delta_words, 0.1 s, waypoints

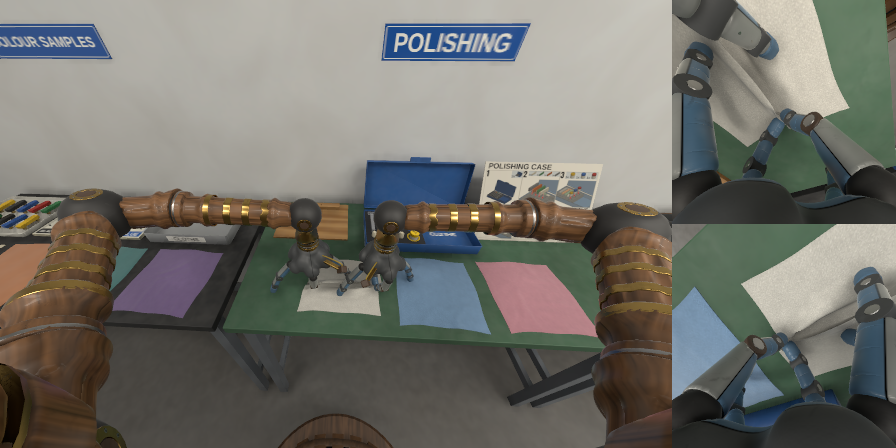R 131 625 412, 0 100 0, -22 0 98, 0, tips 0 -6 180, 121 0 175, 0 11 179, -116 0 177. L -75 625 421, 0 100 0, 22 0 -98, 0, tips 0 6 180, 122 0 174, 0 -13 179, -124 0 172. Base. Camera 1494, 0 66 75, 100 0 0

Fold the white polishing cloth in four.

R down 2 tipaway 0t500522485i498500501m500470479r500500500 L down 2 tipaway 0t500477485i494500502m500531479r508500505 B500500500
